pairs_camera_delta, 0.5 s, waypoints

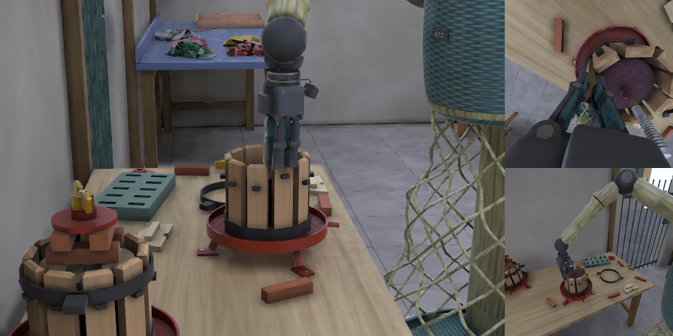R 60 -21 1475, 0 96 29, -37 -27 89, 13. Base. Camera 1363, 0 -96 -29

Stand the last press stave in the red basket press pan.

position x=+0 y=+23 z=+7 rotation rx=+0.1 ry=+0.3 rz=+0.0 grip=-13 | base forward=+0 left=+0 turn_left=+0.0
